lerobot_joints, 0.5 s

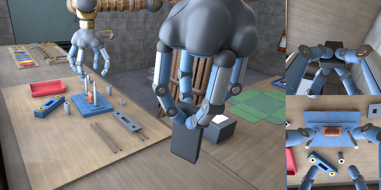R joints 20 84 -84 98 84 -96 36, 652 44 1050, 0 1 -100, 75 66 1, 107, tips 0 -63 179, 64 0 179, 0 63 179, -63 0 179. L joints 7 99 85 54 -94 -100 -91, 745 681 1193, 0 0 -100, -88 47 0, 17, tips 0 19 178, 17 3 177, -4 -18 178, -19 -4 177. Torso joints 355. Base. Camera 990 857 1362, -56 -70 -44, -80 60 7
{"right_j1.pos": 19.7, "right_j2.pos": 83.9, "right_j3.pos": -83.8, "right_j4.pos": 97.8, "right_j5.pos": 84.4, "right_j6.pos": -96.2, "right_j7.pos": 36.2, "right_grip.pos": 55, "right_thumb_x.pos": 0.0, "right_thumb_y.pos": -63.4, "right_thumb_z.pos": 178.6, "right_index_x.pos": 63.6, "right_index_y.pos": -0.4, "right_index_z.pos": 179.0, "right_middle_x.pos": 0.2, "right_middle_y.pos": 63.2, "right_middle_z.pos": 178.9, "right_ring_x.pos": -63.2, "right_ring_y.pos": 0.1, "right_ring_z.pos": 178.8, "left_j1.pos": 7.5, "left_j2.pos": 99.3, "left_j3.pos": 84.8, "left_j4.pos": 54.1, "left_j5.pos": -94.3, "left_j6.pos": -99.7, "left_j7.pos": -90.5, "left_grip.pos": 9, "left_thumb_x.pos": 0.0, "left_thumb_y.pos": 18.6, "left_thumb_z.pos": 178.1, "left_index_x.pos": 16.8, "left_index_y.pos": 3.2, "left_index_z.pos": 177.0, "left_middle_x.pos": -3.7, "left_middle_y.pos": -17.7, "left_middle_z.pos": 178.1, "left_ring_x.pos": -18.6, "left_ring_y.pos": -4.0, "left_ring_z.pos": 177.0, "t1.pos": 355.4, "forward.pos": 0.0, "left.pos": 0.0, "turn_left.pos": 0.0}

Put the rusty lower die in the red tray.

{"right_j1.pos": 19.7, "right_j2.pos": 83.3, "right_j3.pos": -84.6, "right_j4.pos": 97.4, "right_j5.pos": 83.7, "right_j6.pos": -96.2, "right_j7.pos": 36.3, "right_grip.pos": 55, "right_thumb_x.pos": 0.0, "right_thumb_y.pos": -63.5, "right_thumb_z.pos": 178.5, "right_index_x.pos": 63.8, "right_index_y.pos": -0.5, "right_index_z.pos": 179.2, "right_middle_x.pos": 0.3, "right_middle_y.pos": 63.5, "right_middle_z.pos": 178.9, "right_ring_x.pos": -63.6, "right_ring_y.pos": 0.0, "right_ring_z.pos": 178.8, "left_j1.pos": 7.4, "left_j2.pos": 99.4, "left_j3.pos": 84.7, "left_j4.pos": 54.3, "left_j5.pos": -94.3, "left_j6.pos": -99.8, "left_j7.pos": -90.6, "left_grip.pos": 1, "left_thumb_x.pos": -3.0, "left_thumb_y.pos": 2.5, "left_thumb_z.pos": 169.0, "left_index_x.pos": 1.5, "left_index_y.pos": -10.6, "left_index_z.pos": 167.9, "left_middle_x.pos": 11.3, "left_middle_y.pos": 2.2, "left_middle_z.pos": 166.0, "left_ring_x.pos": -1.7, "left_ring_y.pos": 11.0, "left_ring_z.pos": 166.1, "t1.pos": 355.7, "forward.pos": 0.2, "left.pos": 0.0, "turn_left.pos": 0.0}
